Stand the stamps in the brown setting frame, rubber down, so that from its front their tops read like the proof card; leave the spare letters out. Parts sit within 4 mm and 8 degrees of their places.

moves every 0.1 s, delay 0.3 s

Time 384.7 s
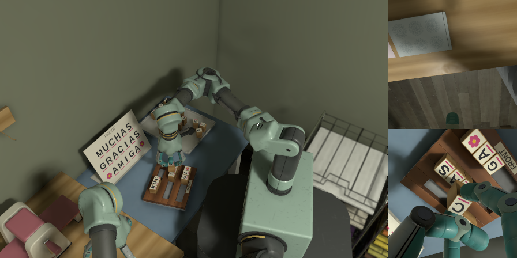C547 R479768451500600500499500400028t500527606i517509647m482509647e511722511 L450732351500600500522500597142t500582647i571459647m429459647e473685285

hold
hold
hold
hold
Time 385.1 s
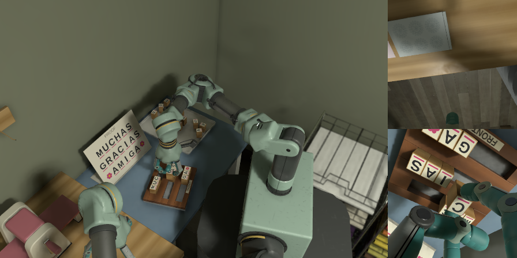C547 R479769444500600500477500403029t500527606i517509647m482509647e506725507 L450732350500600500522500597142t500582647i571459647m429459647e473685285

hold
hold
R501499501
hold
R501499501
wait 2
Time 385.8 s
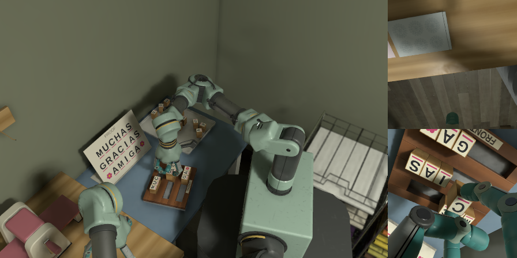C547 R479769444500600500477500403029t500527606i517509647m482509647e506725507 L450732350500600500522500597142t500582647i571459647m429459647e473685285

R502501500500501501500
R502504500
R502509500
R501514500500501500500
R501518500
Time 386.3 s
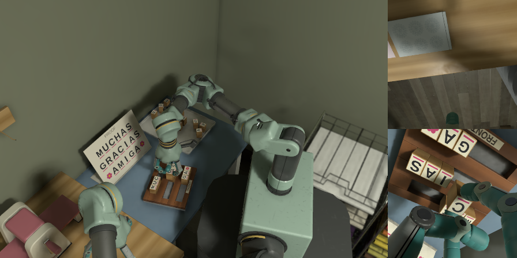C547 R479770444500600500476500403029t500527606i517509647m482509647e506725507 L450732351500600500522500597142t500582647i571459647m429459647e473685285

R501520501
R502519501
R502516502
R502512501
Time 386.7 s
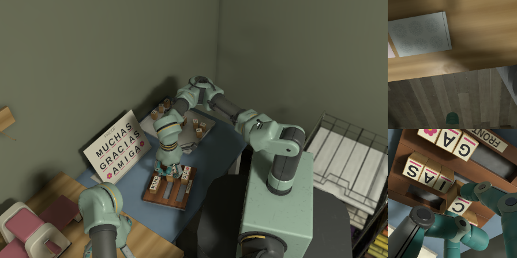C547 R479774444500600500475500403028t500527606i517509647m482509647e507728507 L450732351500600500522500597142t500582647i571459647m429459647e473685285

R501508501
hold
hold
R501500500
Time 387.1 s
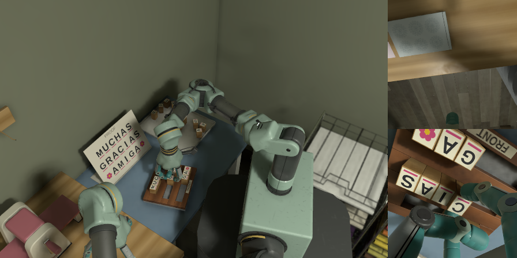C547 R479780445500600500475500403029t500527606i517509647m482509647e508732508 L450732351500600500522500597142t500582647i571459647m429459647e473685285

hold
hold
Ri504502500m496502500
Ri507504500m493504500
Ri509505500m491506500
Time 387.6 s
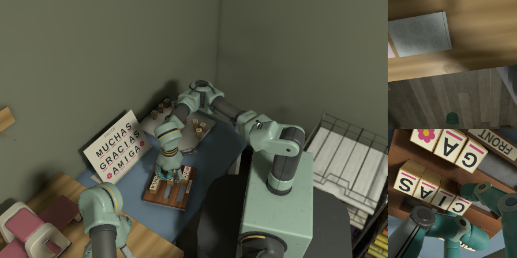C547 R479781445500600500475500403029t500527606i517509647m482509647e508733508 L450732350500600500522500597142t500582647i571459647m429459647e473685285

Ri506504500m494504500
Ri500501500m500501500
Ri497499500m504498500
Ri496498500m507496500
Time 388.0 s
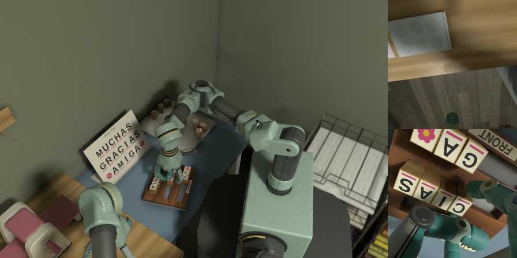C547 R479781445500600500475500403039t500527606i524512647m476513647e508733508 L450732351500600500522500597142t500582647i571459647m429459647e473685285

Rm504498500
Ri499500500m501500500
hold
hold
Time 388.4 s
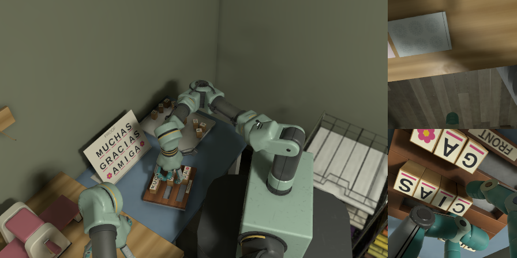C547 R479781445500600500475500403035t500527606i522512647m479512647e508733508 L450732351500600500522500597142t500582647i571459647m429459647e473685285

R501493500
R501487501
R501480506500502500500
R502477514500504500500
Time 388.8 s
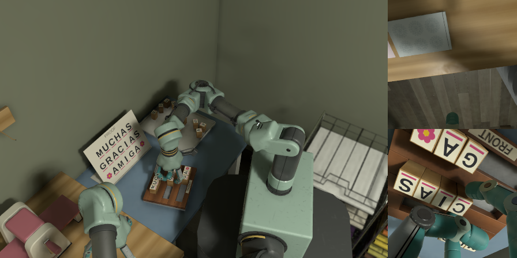C547 R479781445500600500475500403035t500527606i522512647m479512647e508733508 L450732351500600500522500597142t500582647i571459647m429459647e473685285

R502480530500509500500
R502486546500514500500
R501493562500518500500
R501497572500521500500
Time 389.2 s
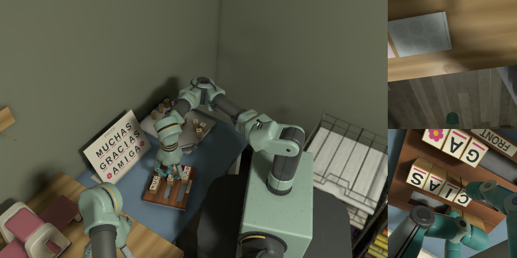C547 R479775448500600500473500404035t500527606i522512647m479512647e509730509 L450732350500600500522500597142t500582647i571459647m429459647e473685285

R502498579500523500500
R502499582501524500500
R502498583501525500500
R502499582501525500500
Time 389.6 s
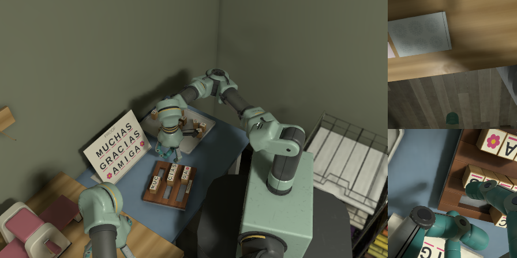C547 R479773467500600499454499411035t500527606i522512647m479512647e522727518 L451732351500600500522500597142t500582647i571459647m429459647e473685285

R502498582501525500500
R502499582501525500500
R501500582501525500500
R501501582501525501500
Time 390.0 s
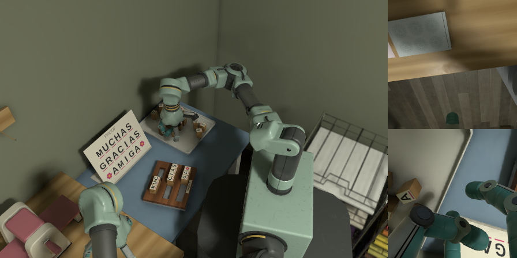C547 R479773494500600499431500427035t500527606i522512647m479512647e540726525 L451732351500600500522500597142t500582647i571459647m429459647e473685285

R501503579501524501500
R501505575501523500500
R501506568501521500500
R501507559501518500500
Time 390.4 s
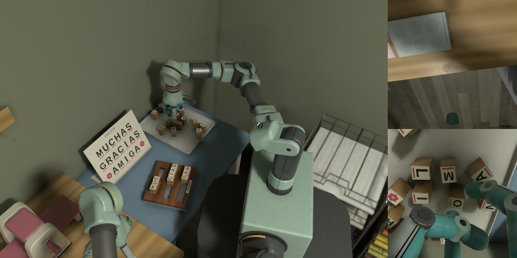C547 R479774522500600499414500450035t500527606i522512647m479512647e548726528 L451732351500600500522500597142t500582647i571459647m429459647e473685285

R501505545501514500500
R500504531501510500500
R500501517
hold
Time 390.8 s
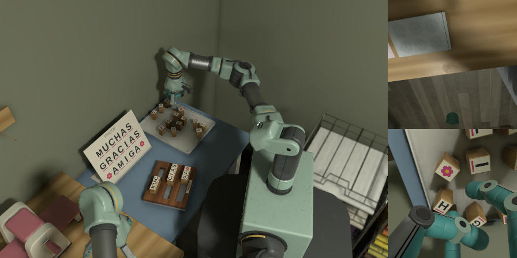C547 R480776544500600499404500471035t500527606i522512647m479512647e548726528 L450732351500600500522500597142t500582647i571459647m429459647e473685285

hold
hold
hold
hold
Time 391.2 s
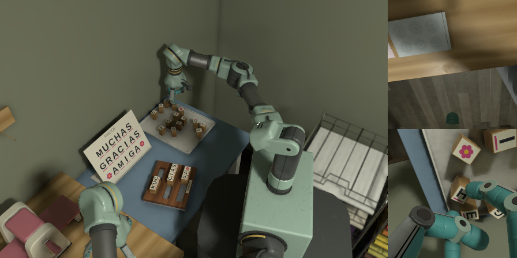C547 R480777550500600500403500477035t500527606i522512647m479512647e546726527 L451732351500600500522500597142t500582647i571459647m429459647e473685285

hold
hold
R501498497
hold
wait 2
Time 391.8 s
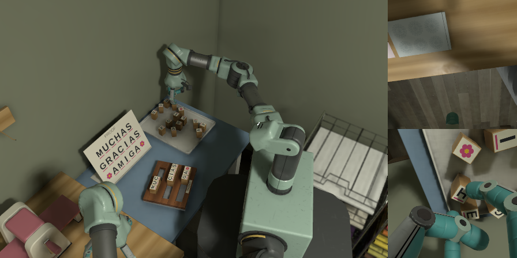C547 R480777550500600500403500477035t500527606i522512647m479512647e546726527 L451732351500600500522500597142t500582647i571459647m429459647e473685285

hold
R502503499
R503508499
R503511500
R502512499
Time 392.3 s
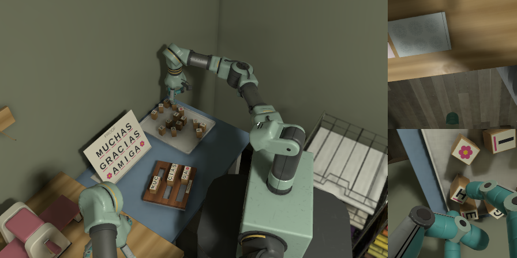C547 R480777550500600500403500477035t500527606i522512647m479512647e546726527 L451732351500600500522500597142t500582647i571459647m429459647e473685285

R501510499
R501508498
R501504499
hold
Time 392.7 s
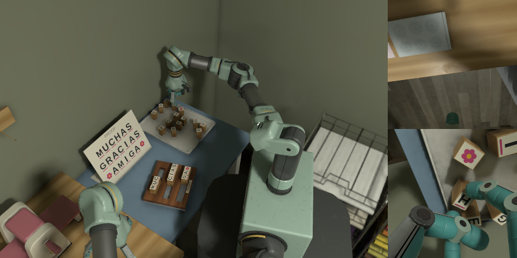C547 R480780550500600500403500477035t500527606i522512647m479512647e547727527 L451732351500600500522500597142t500582647i571459647m429459647e473685285

hold
hold
Ri495497499m504497499
hold
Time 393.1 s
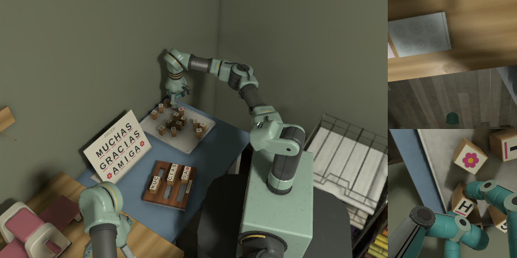C547 R480783550500600500403500477035t500527606i522512647m479512647e547728527 L451732351500600500522500597142t500582647i571459647m429459647e473685285

Rm504498500
Ri496499500m504498500
Ri494499500m506498500
Ri492499499m507498498
Ri491499498m509498497
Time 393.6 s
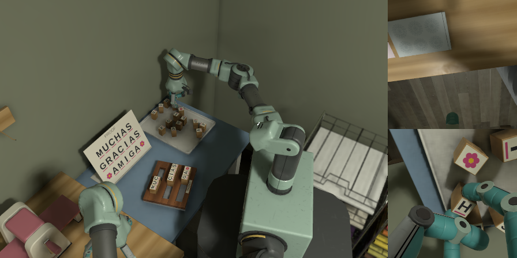C547 R480783550500600500403500477031t500527606i519510647m481510647e547729527 L451732351500600500522500597142t500582647i571459647m429459647e473685285

Ri490499497m510499496
Ri489499495m511499495
hold
hold
